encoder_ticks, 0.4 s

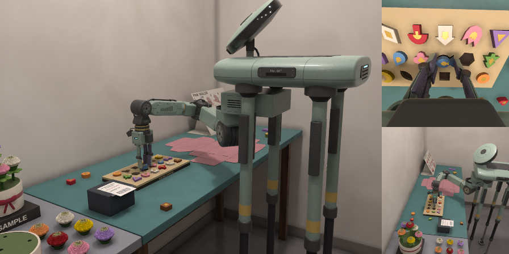R joints 43 94 -77 124 101 -98 -98, 596 127 855, 0 0 -100, -1 100 0, 38. Torso joints 589. Base. Camera -382 1212 1331, 54 -81 -22, -83 -55 -2
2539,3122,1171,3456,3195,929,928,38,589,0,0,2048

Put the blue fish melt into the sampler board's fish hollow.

2542,3119,1154,3463,3183,943,928,34,589,0,0,2048
